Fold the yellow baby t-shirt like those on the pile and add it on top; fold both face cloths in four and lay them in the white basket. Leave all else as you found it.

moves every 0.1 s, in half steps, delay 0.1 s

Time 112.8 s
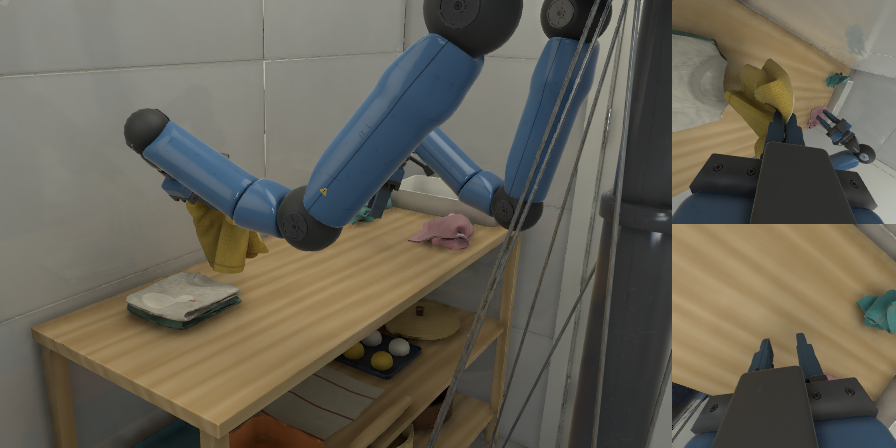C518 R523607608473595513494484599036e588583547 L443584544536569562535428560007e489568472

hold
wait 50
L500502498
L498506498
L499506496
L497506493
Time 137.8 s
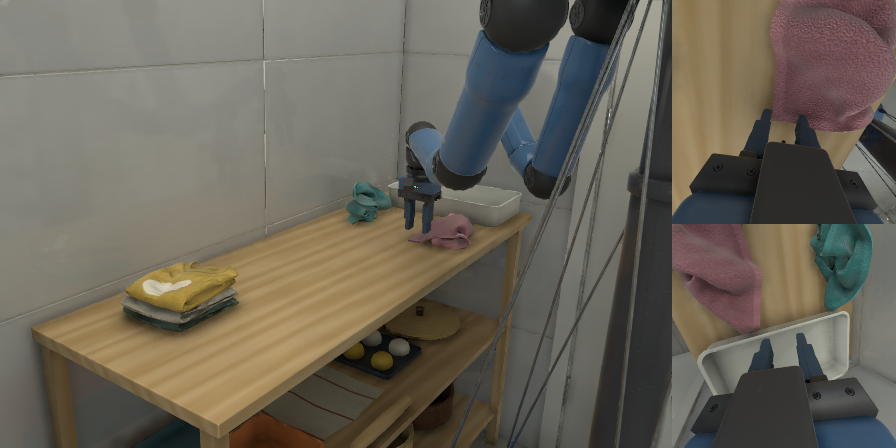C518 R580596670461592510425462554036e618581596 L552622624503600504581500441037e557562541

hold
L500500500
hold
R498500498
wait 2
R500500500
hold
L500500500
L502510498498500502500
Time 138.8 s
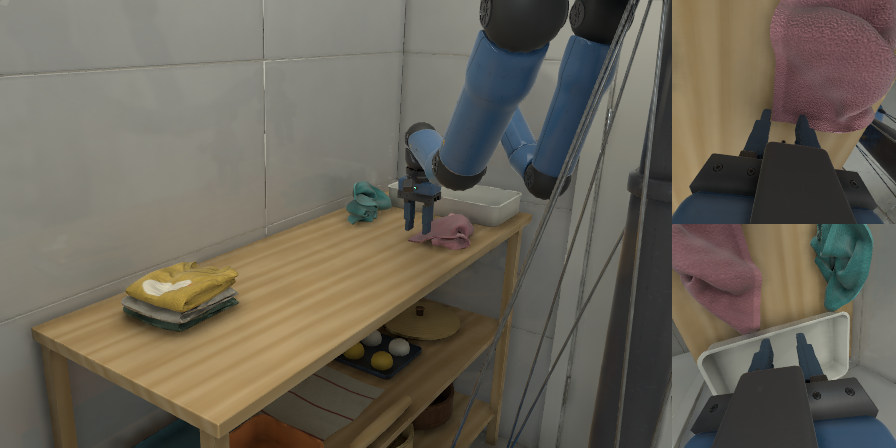C518 R579596669461592510425462554036e618581595 L552623624503600505581500441037e557562541

L503518494
L503522494498500502500
L503522494
L503516496
L500510498
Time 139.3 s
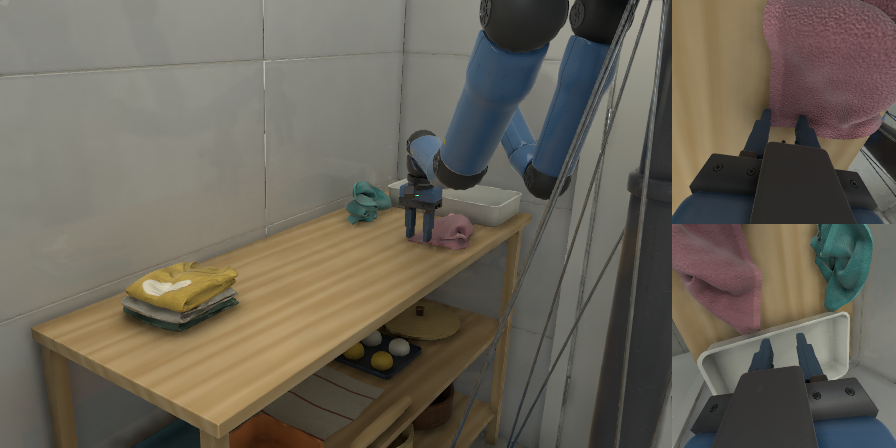C518 R579596669461592510425462554036e618581595 L553628622502600503581500441037e557562542

L500506500500500500497
hold
L500506498
L500506500498500500496
hold
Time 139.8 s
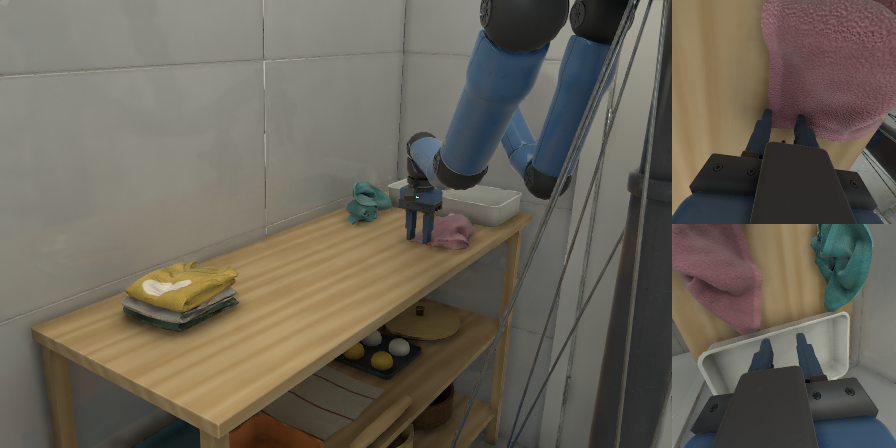C518 R579596669461592510425462554036e618581595 L553628623502600503581500441033e557562542

L500506498500500500503
hold
L500506498500500500497
L500506498500500500496
hold
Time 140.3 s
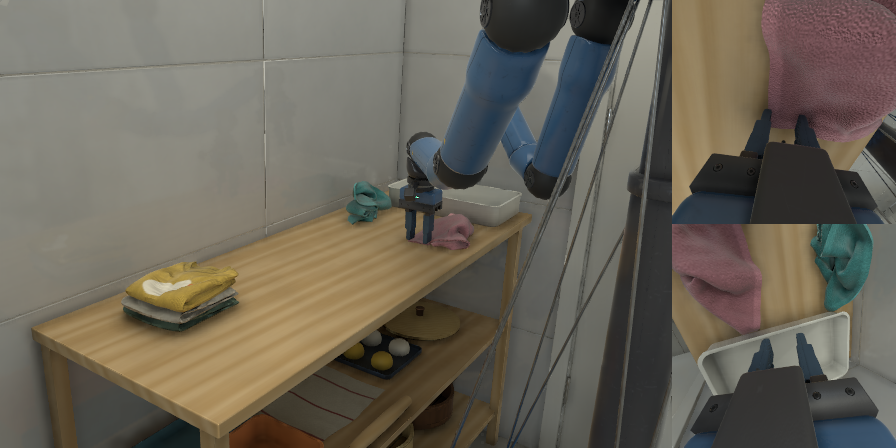C518 R579596669461592510425462554036e618581595 L553628623502600503581500441036e557562542

L500508498
hold
L500506498
L500506498498500500496
hold
hold
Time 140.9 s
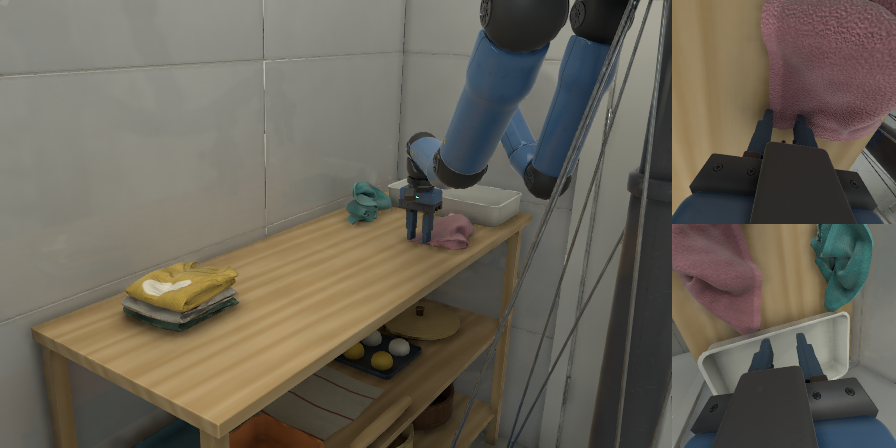C518 R579596669461592510425462554036e618581595 L553628623502600502581500441031e557561542

hold
hold
hold
L498508498500500500495
hold
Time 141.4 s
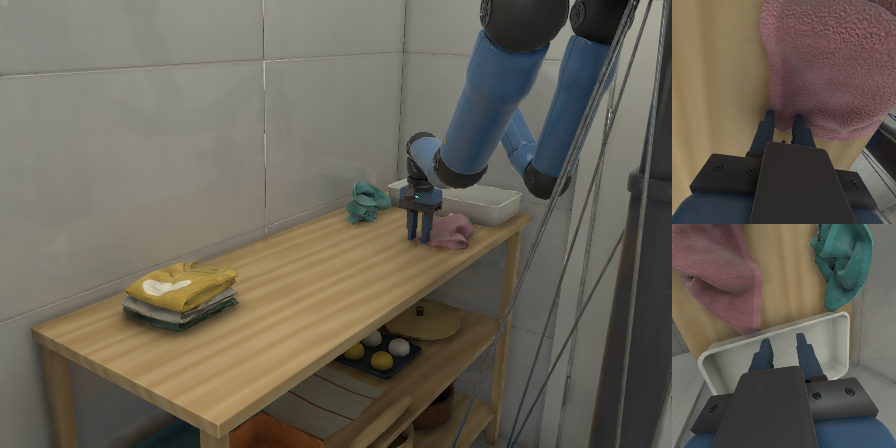C518 R579596669461592510425462554036e618581595 L553629623502600502581500441023e557561542

L500506498500498500495
hold
L500506498500500500495
hold
L500508498498500500493
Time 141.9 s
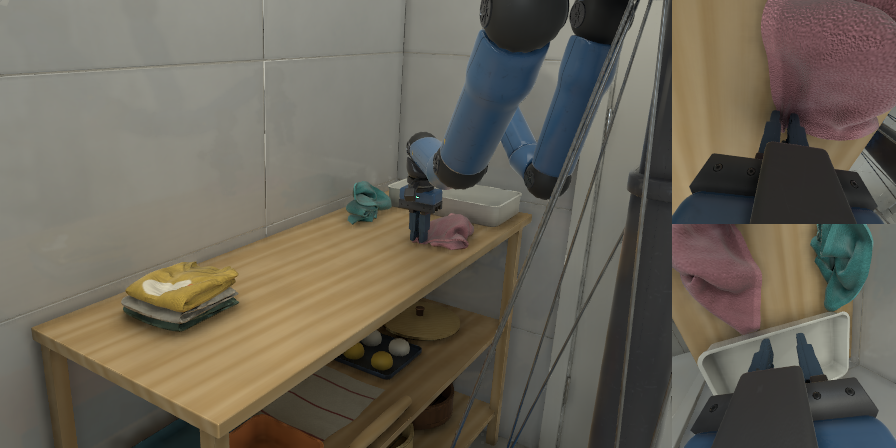C518 R579596669461592510425462554036e618581595 L553628623502600503581500442014e557562542

L498508498498500500493
L498506498
hold
hold
hold
hold
hold
hold
L500508498
hold
hold
L500506498
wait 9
L500508498
hold
hold
L500506498
hold
hold
hold
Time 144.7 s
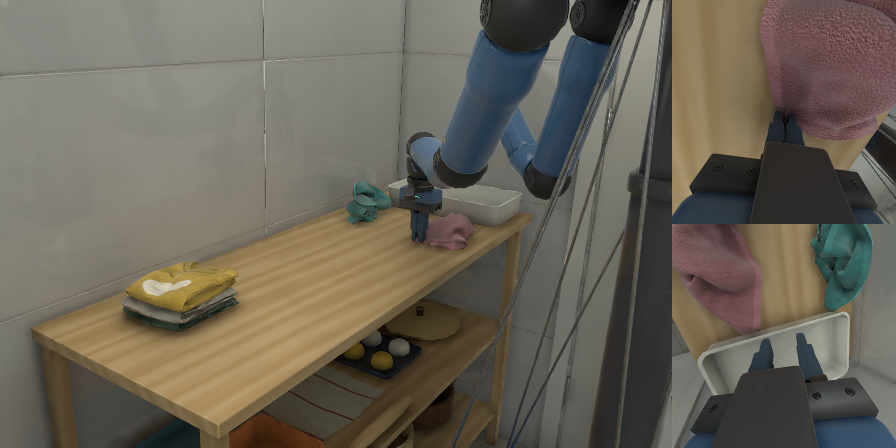C518 R579596669461592510425462554036e618581595 L553629623502600502581500442006e557561542

hold
L500508498
hold
hold
L500506498
hold
hold
hold
L500508498
hold
hold
L500506498
hold
hold
hold
L500508498
hold
hold
hold
L500506498
hold
hold
hold
L500508498
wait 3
R498500500498502502500 L496498497502500502500
R494498497497502504500 L493488495503500505500
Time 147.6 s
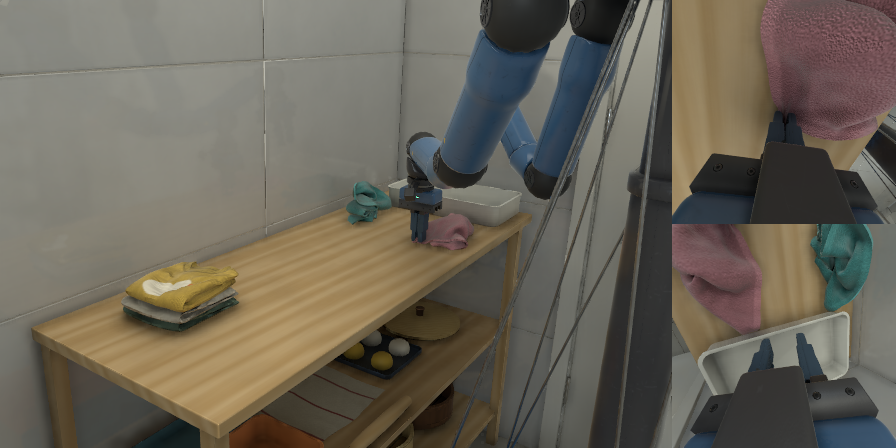C518 R579596669461592510425462554036e618581595 L553629623502600502581500442006e557561542

R493496497497502504500 L491480496505500505500
R493496495497502506500 L490476498505500505500
R493496495497502506500 L491476496503500505500
R495496495497502506500 L490474498503500505500
R493496495497502506500 L488472498505502505500
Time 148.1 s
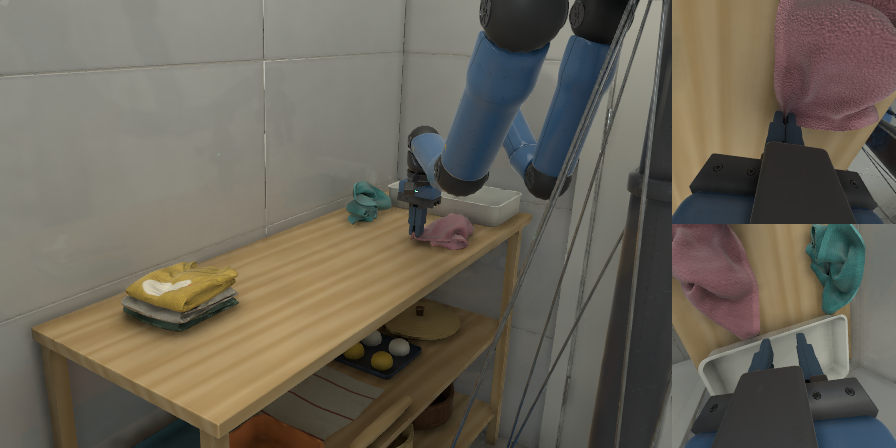C518 R578595668458590508428461557036e618581595 L550624622498600506581505442006e557564539

R493498495497502506500 L488472498505502505500
R491496492497502506500 L487472495505500507500
R489496492497504506500 L485468495505500507500
R489496492497504507500 L483466495505500507500
R490496490495502507500 L481466494507500507500
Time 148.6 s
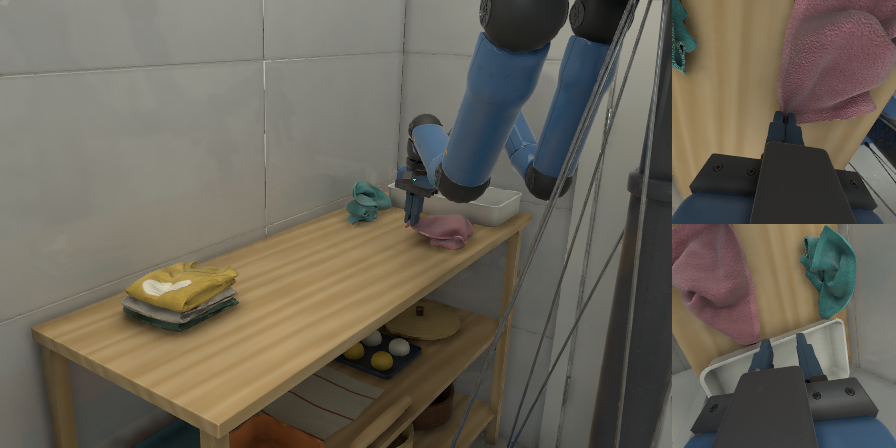C518 R576594667453588507431459560036e619581595 L547615621493599511580512442005e557567535

R490496490495502507500 L481464494506500509500
R488496490495504507500 L479460492508500510500
R488496488495504507500 L475458491510500512500
R486496487495504507500 L472456489510500514500
R485496485496504509500 L467452490510500514500
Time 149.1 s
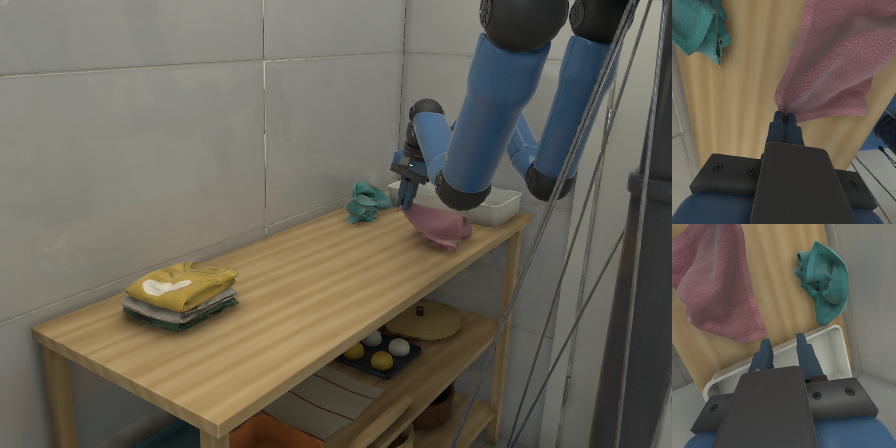C518 R572593664448585504436457564036e619581593 L541605619484597518579524443005e557570532

R485496485496504509500 L466452488510500514500
R485496485494504509500 L464450485510500514500
R485496485494504509500 L462448485509500516500
R485496483494504509500 L460448484511500516500
R483496483492504509500 L461448482511500516500
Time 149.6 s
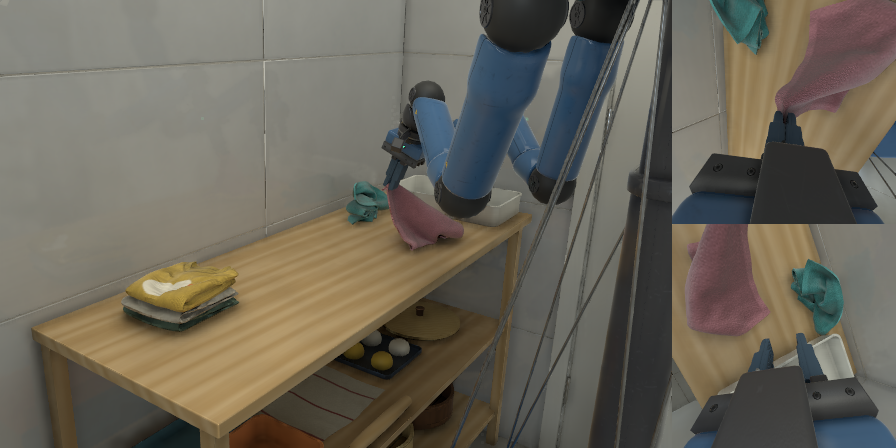C518 R568592660441580502442455568036e620582590 L531591616471592527574540446005e556572528

R481496480488504508500 L461446482511500516500
R481496480486506508500 L463444483511500516500
R482496478482506507500 L463446481510500514500
R482496478480504507500 L465448479510500514500
R482496478482504507500 L467448482510500514500
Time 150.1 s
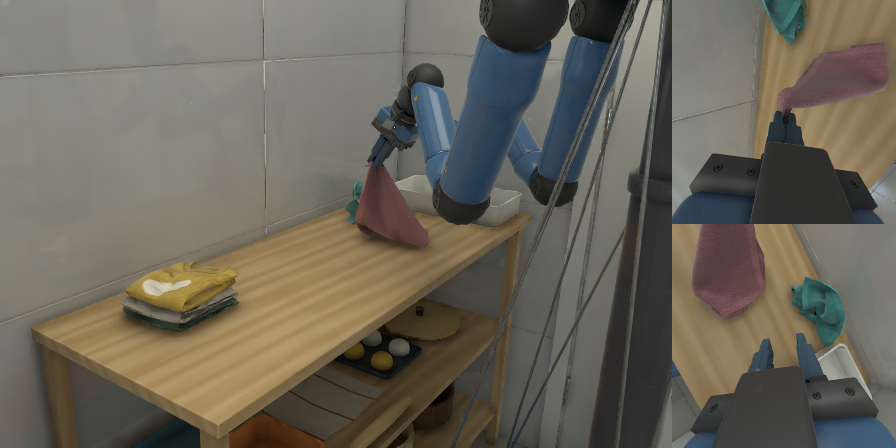C518 R563591655435576496449460576036e620583588 L521576611458583537567555451005e555574525

R480498478482506507500 L467448482510498514500
R480498476483506505500 L469450480510498514500
R482496476483504505500 L471452480510500514500
R480496476482504507500 L471454480510500512500
R480498478485506505500 L473456483508500512500
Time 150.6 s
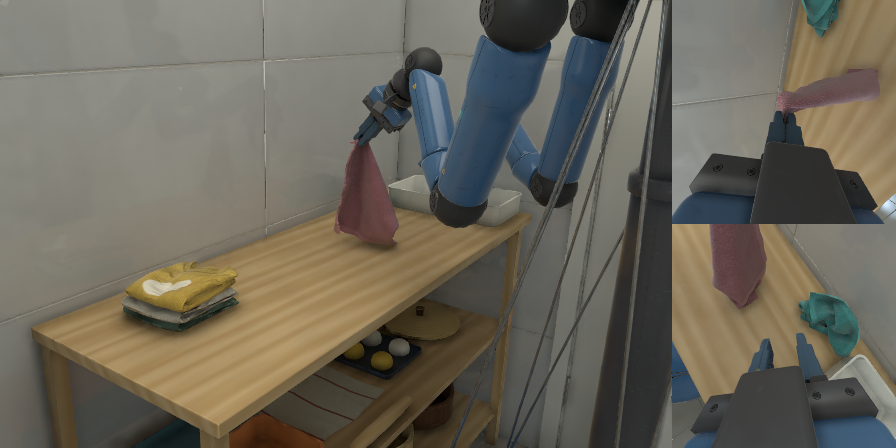C518 R558591648430571487455471584036e619583587 L512563605448573544559568457005e554575523

R480498476485506505500 L475456483508500512500
R482496476485504505500 L475456483508500512500
R482496476485504505500 L475460481508500512500
R484498479487504504500 L477462483508500510500
R484498479487504504500 L479464484506500509500
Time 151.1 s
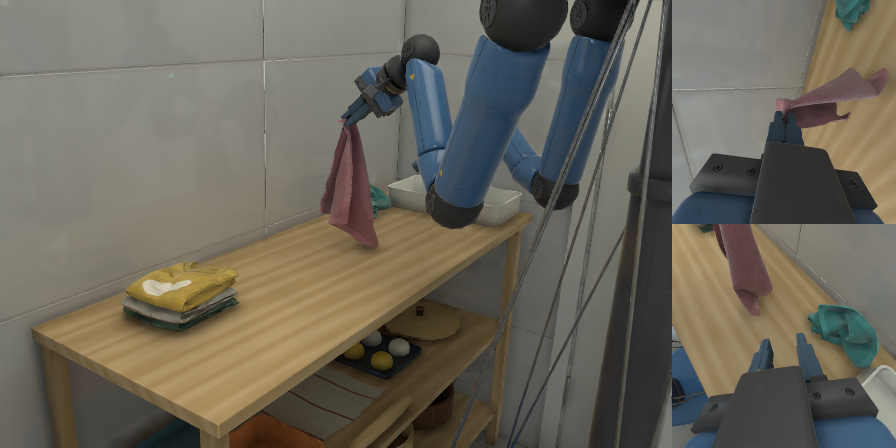C518 R552590642426565480460482590036e619584584 L505551600441564549552577462005e552575522

R483498481489504504500 L481464484506500509500
R483498481489502504500 L483466485506500509500
R485498481489502504500 L482468487506500509500
R487498481489504504500 L482472487505500507500
R487498481489504504500 L484472487505498507500
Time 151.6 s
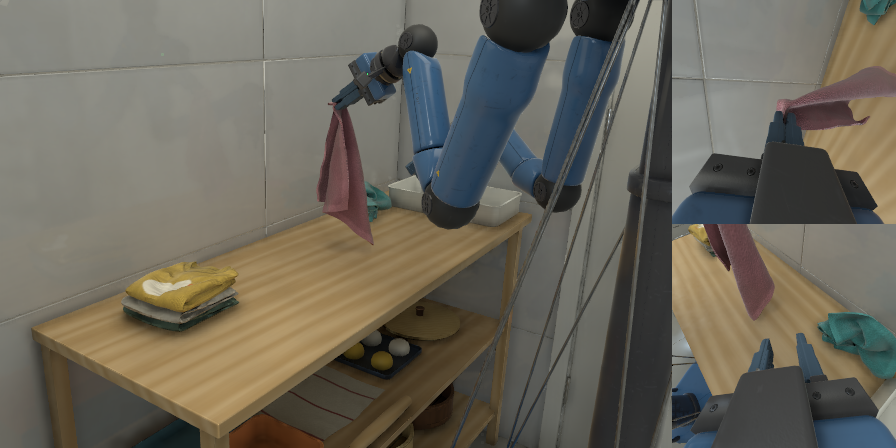C518 R548590637423560476463491593036e620584581 L499542596436556553545583467005e550575521

R485498481489502504500 L484472487505498507500
R487500483491502504500 L486472487507500507500
R489500484491502502500 L486474487507500507500
R489498484491502502500 L488478488505500507500
R492498490 L493484493
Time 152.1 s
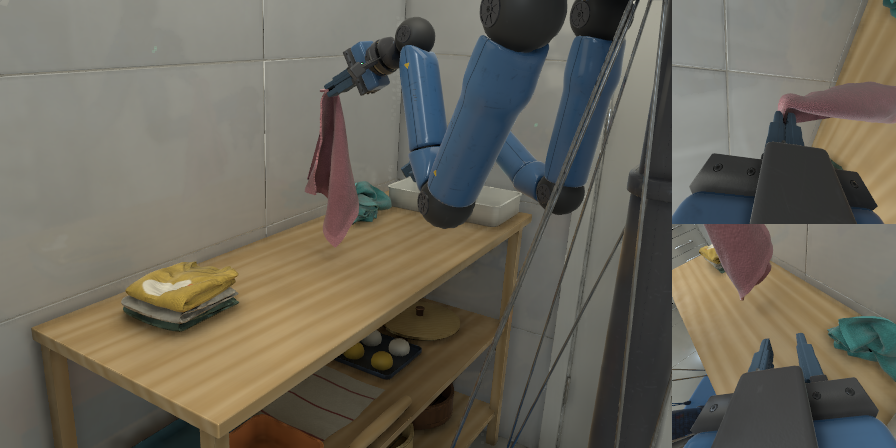C518 R544590632421555472466498594036e620584579 L495534593432549555539587472005e548574521

L496494497
hold
hold
hold
hold
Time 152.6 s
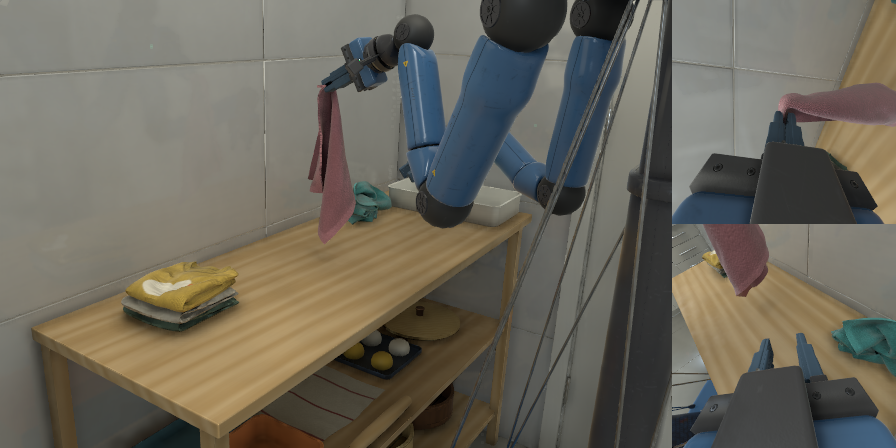C518 R543590631420553472467500594036e620584578 L494532592432547556538588472005e547574522

hold
hold
hold
hold
hold
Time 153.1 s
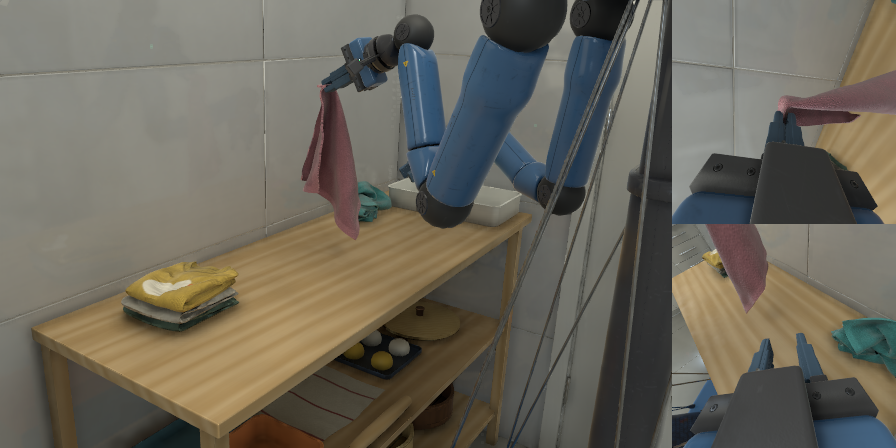C518 R543589631420553472467500594036e620584578 L494532592432547556538588472005e547574522

hold
hold
hold
hold
hold
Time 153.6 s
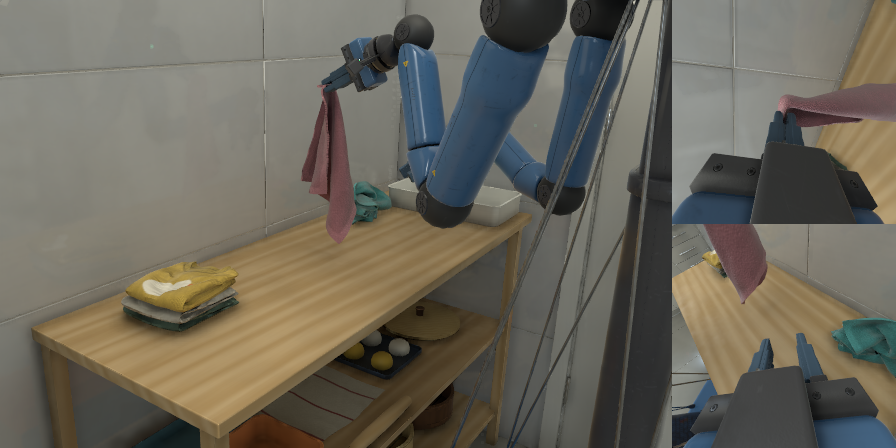C518 R543589631420553472467500594036e620584578 L494532592432547556538588472005e547574522

hold
hold
hold
hold
hold
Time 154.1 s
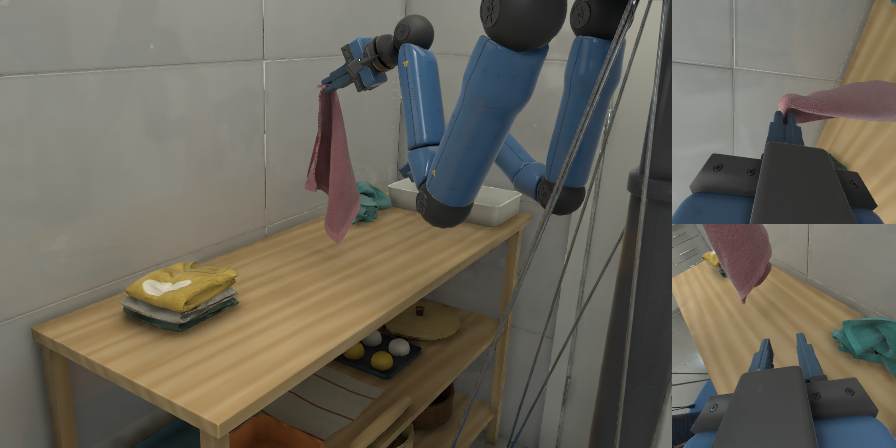C518 R543589631420553472467500594036e620584578 L494532592432547556538588472005e547574522

hold
hold
hold
hold
hold
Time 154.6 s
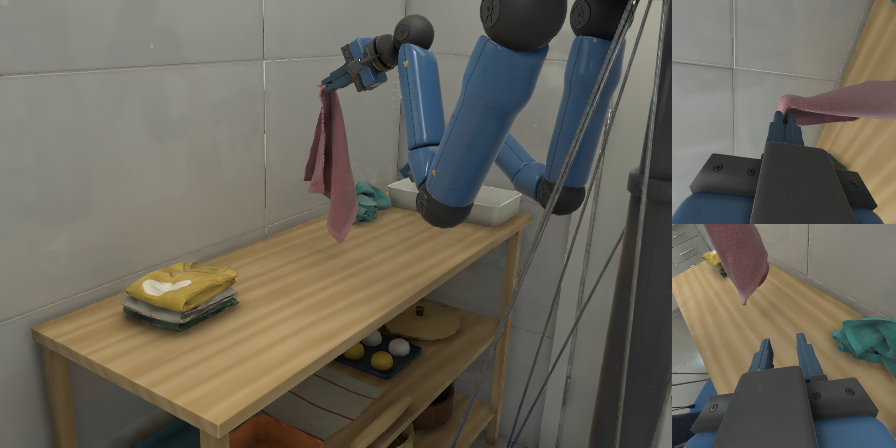C518 R543589631420553472467500594036e620584578 L494532592432547556538588472005e547574522

hold
hold
hold
hold
hold
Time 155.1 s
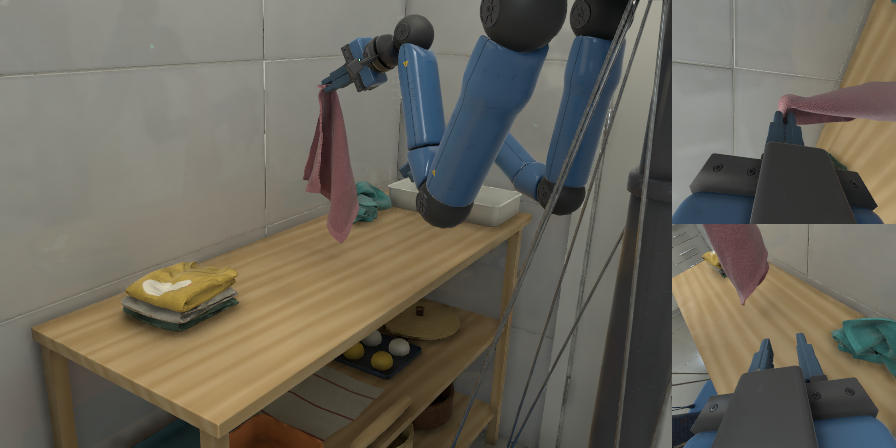C518 R543589631420553472467500594036e620584578 L494532592432547556538588472005e547574522

hold
hold
hold
hold
hold
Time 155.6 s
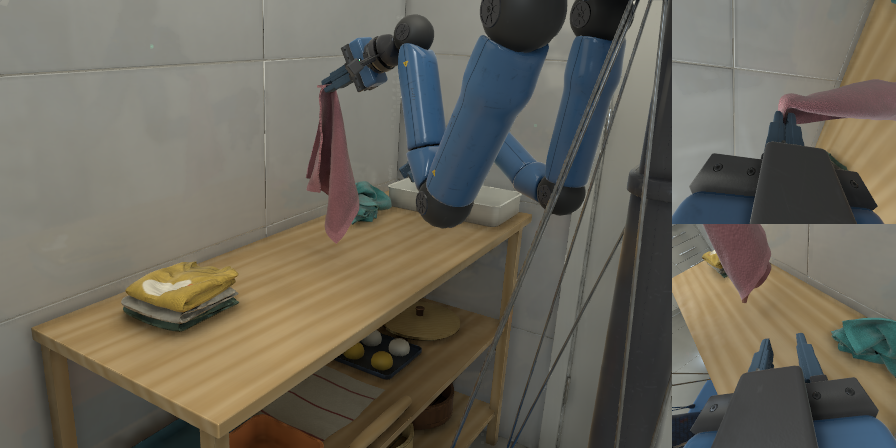C518 R543589631420553472467500594036e620584578 L494532592432547556538588472005e547574522

hold
hold
hold
hold
hold
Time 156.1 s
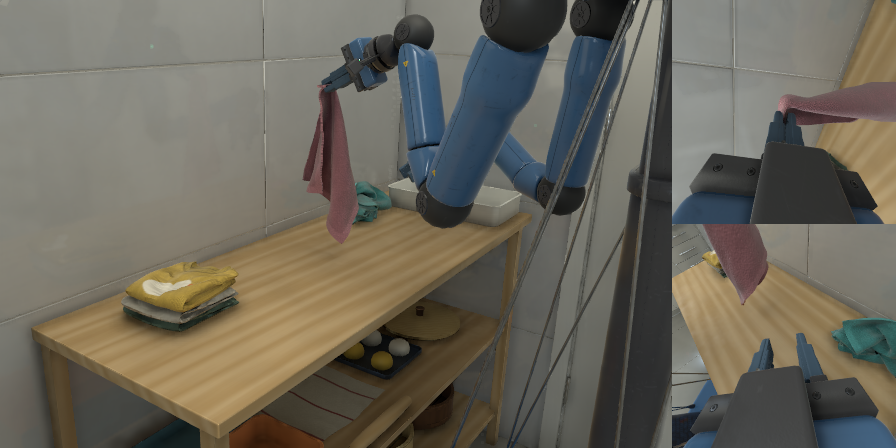C518 R543589631420553472467500594036e620584578 L494532592432547556538588472005e547574522

hold
hold
hold
hold
hold
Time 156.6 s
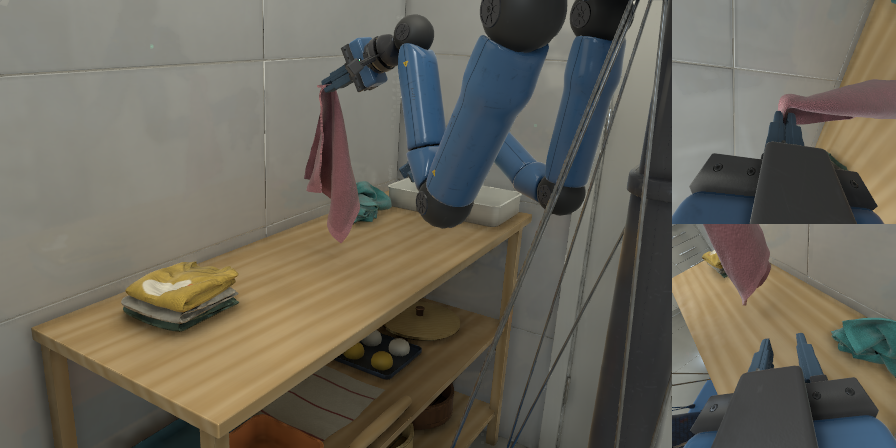C518 R543589631420553472467500594036e620584578 L494532592432547556538588472005e547574522

hold
hold
hold
hold
hold
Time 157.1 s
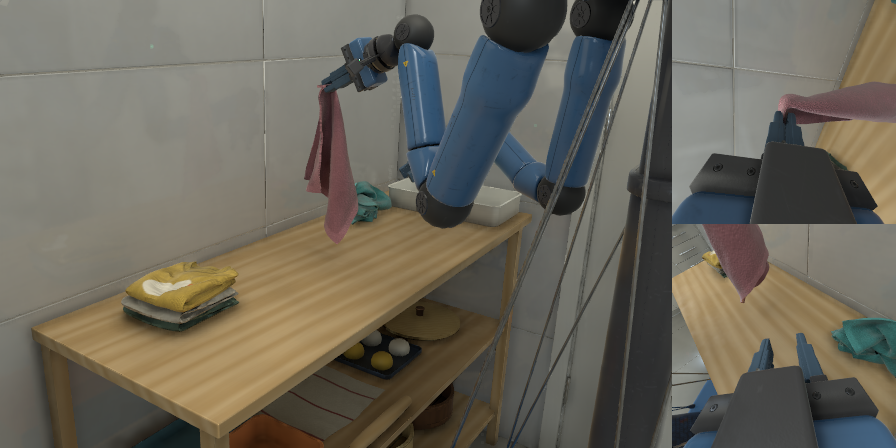C518 R543589631420553472467500594036e620584578 L494532592432547556538588472005e547574522

hold
hold
hold
hold
hold
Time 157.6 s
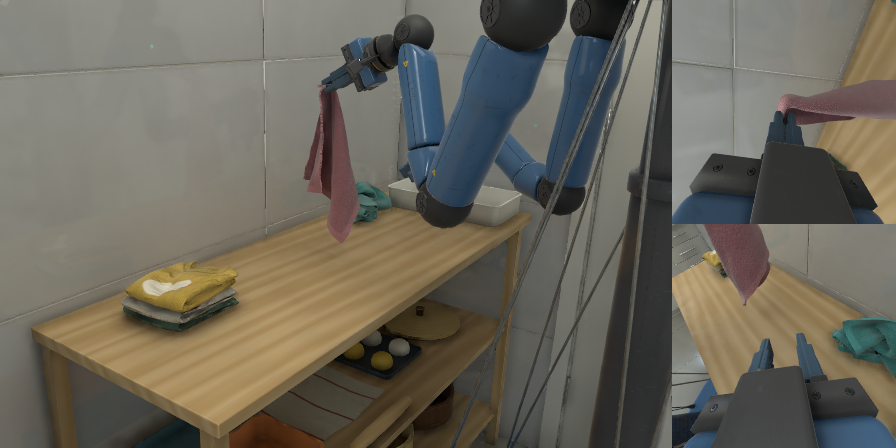C518 R543589631420553472467500594036e620584578 L494532592432547556538588472005e547574522

hold
hold
hold
hold
hold
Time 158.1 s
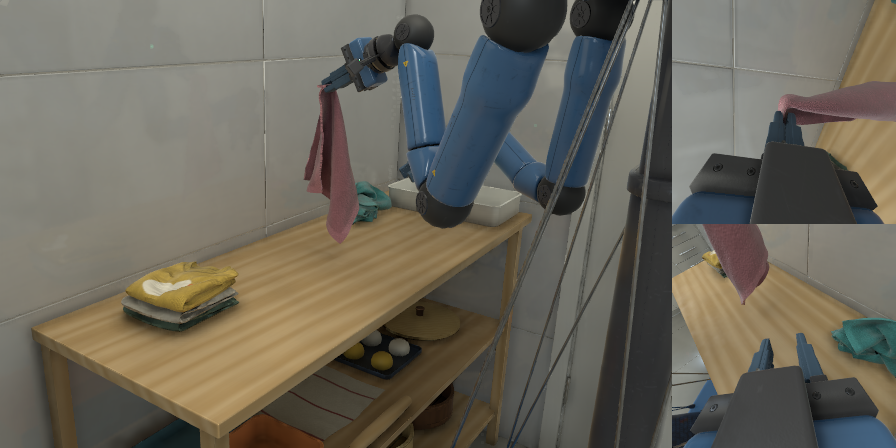C518 R543589631420553472467500594036e620584578 L494532592432547556538588472005e547574522

hold
hold
hold
hold
hold
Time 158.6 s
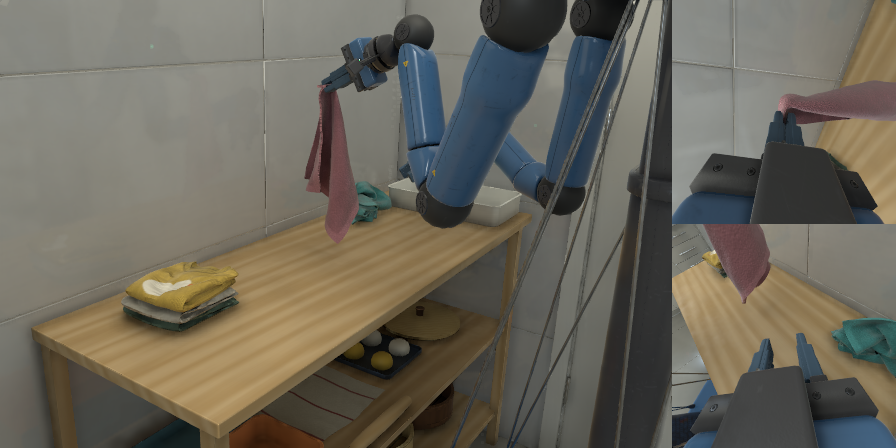C518 R543589631420553472467500594036e620584578 L494532592432547556538588472005e547574522

hold
hold
hold
hold
hold
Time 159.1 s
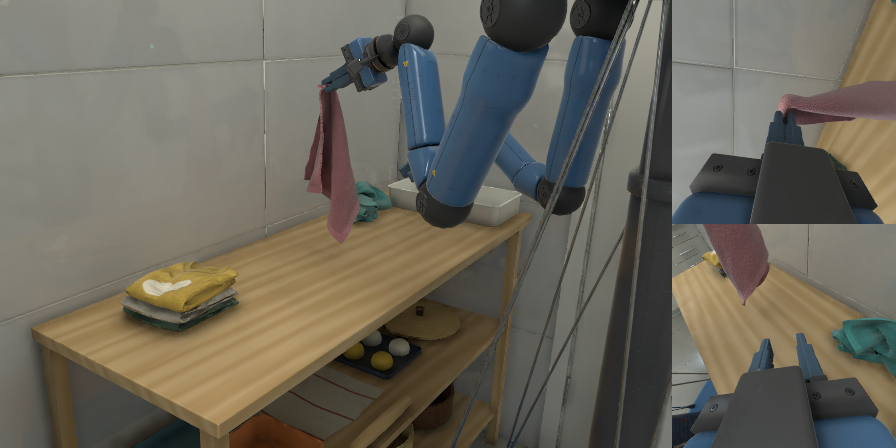C518 R543589631420553472467500594036e620584578 L494532592432547556538588472005e547574522

hold
R505500505502500498500 L490500486500502500500
R510500510507500497500 L478500474500504500500
R512500510509498496500 L473500469500506500500
R512500510509498496500 L473500469500506500500
R512500512509498496500 L475500471500506500500
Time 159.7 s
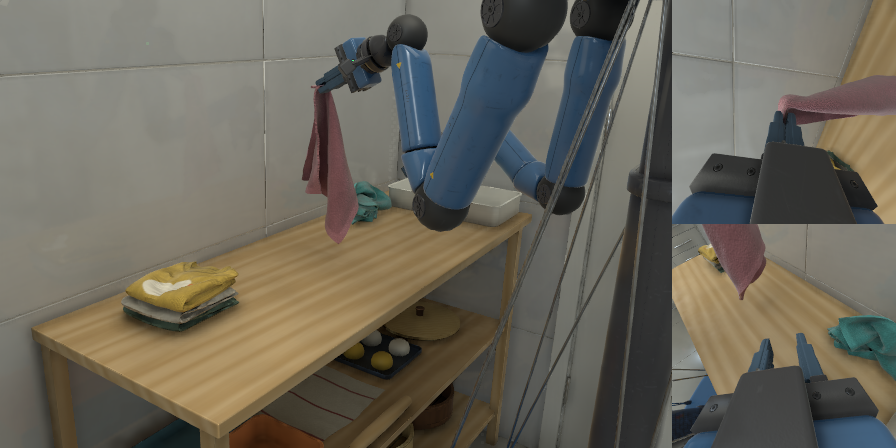C518 R545590632422556473466497594036e620584579 L490533587433547558537588471005e545575519

R515502515511496494500 L475500473500504500500
R517502517511496494500 L475500473500504500500
R517502517511498494500 L477500473500506500500
R517502517513498494500 L477502473500506500500
R519502520514496492500 L477502473500506500500
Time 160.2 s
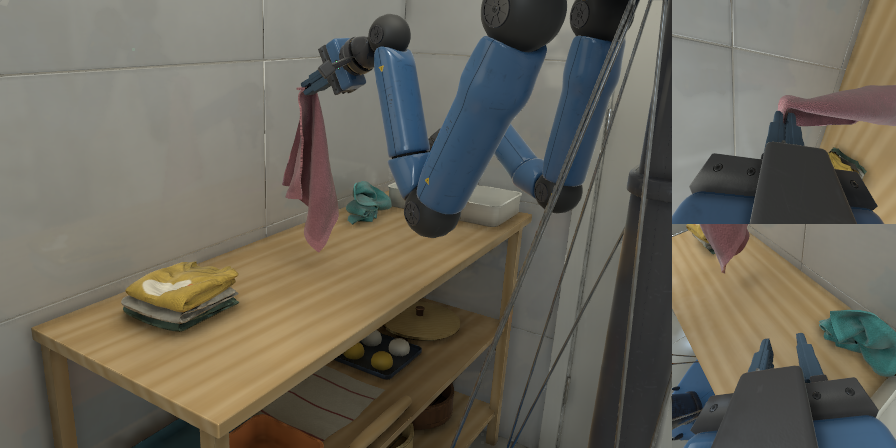C518 R549590637425562477463489592036e620584581 L483533580436547561536588469005e540576513

R521502520516496493500 L477500473500506500500
R520502522516496493500 L476502475500506500500
R522504522516496493500 L478502476500506500500
R522502522516496491500 L480502476500506500500
R522502522516496491500 L480504478500506500500
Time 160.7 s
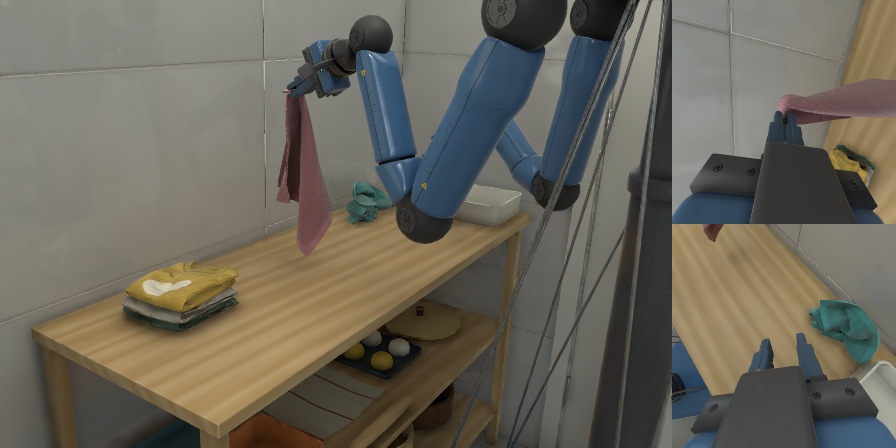C518 R555591642430570484459479589036e620584583 L477534573440547565534588467005e536577508

R522502522516496493500 L479506480500508500500
R524502523516496493500 L481506480500508500500
R522502522516496491500 L483504481502508502500
R521502520516496491500 L485504483502508500500
R519502520516496493500 L485506485500508500500
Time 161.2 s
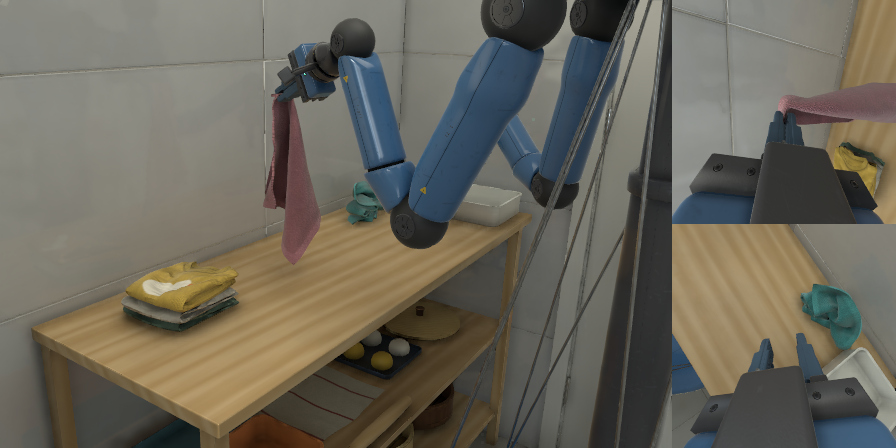C518 R561592649437577493453469583036e619583585 L471535567445547569531588465005e534578503

R519502520513496494500 L486508487500508500500
R517502517511498494500 L490508490500508500500
R517502515511498494500 L492508490500508500500
R515502515511498494500 L493508493500510500500
R514502513511498496500 L495510495500510500500
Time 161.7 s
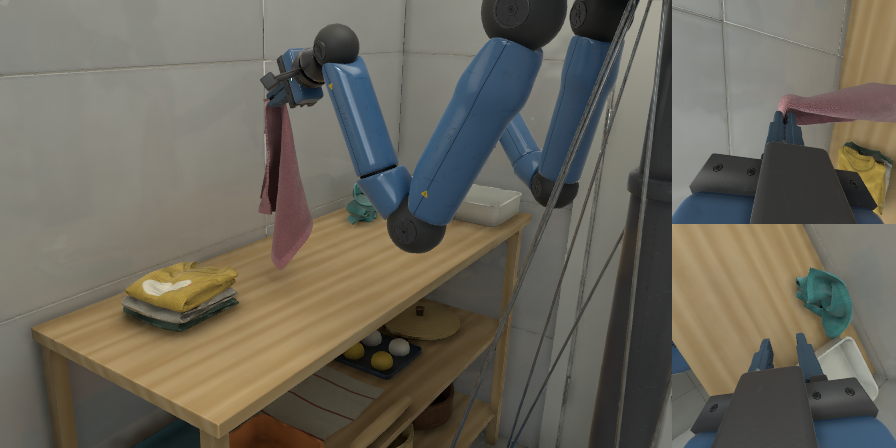C518 R566592654441581501449462577036e620583586 L468537564450547573529588463005e532578499

R512502512509496496500 L498512498500508500500
R512502512507498495500 L504516503498504500500
R510500510507498495500 L508522510496502497500
R507500507 L513528519494500497500
R504500503502500500500 L516532523
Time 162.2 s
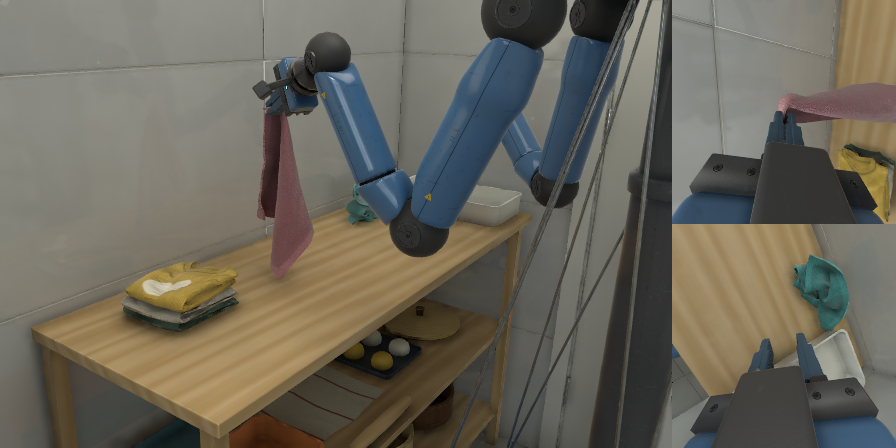C518 R569593657445583506445458573036e620583586 L468542564455548575527588460005e534579497

L520536526496500497500
L522540526496500497500
L521538528496500497500
L521536528494500497500
L522536526494500497500
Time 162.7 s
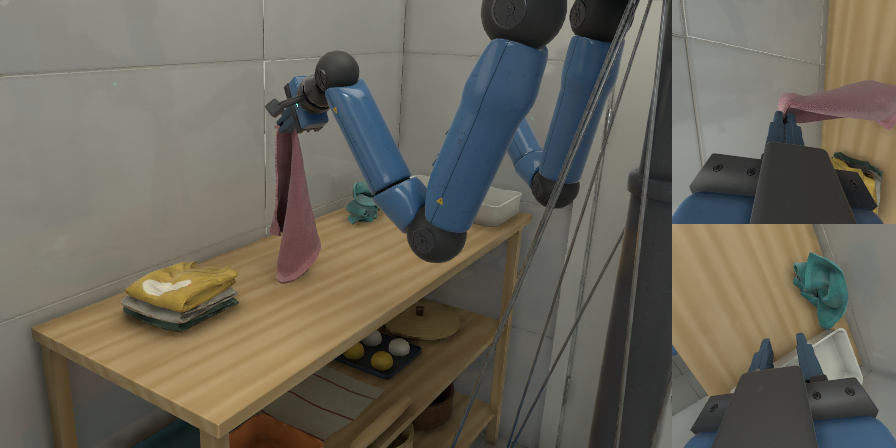C518 R570593658445583507445458572036e620583586 L473552571456552573529585457005e541581497

L522534526495500495500
L521532528495500495500
L521534528494500497500
L523534531494500497500
L523534531495500495500
